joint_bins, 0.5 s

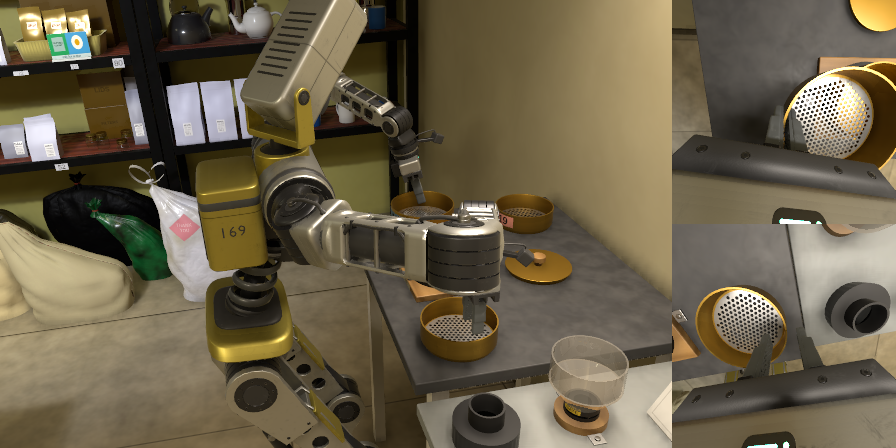R joints 113 59 -122 129 -88 73 -111, 338 -221 899, 0 0 -100, -4 -100 -1, 34. L joints -46 116 39 127 86 -59 44, 400 266 929, 27 -6 -96, -24 -97 -1, 4. Torso joints 380. Base. Camera -48 -1076 1566, 15 88 -45, 98 -20 -6

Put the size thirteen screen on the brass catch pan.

128 128 128 128 128 128 128 80 94 199 157 98 150 157 112 0 128 128 128 128
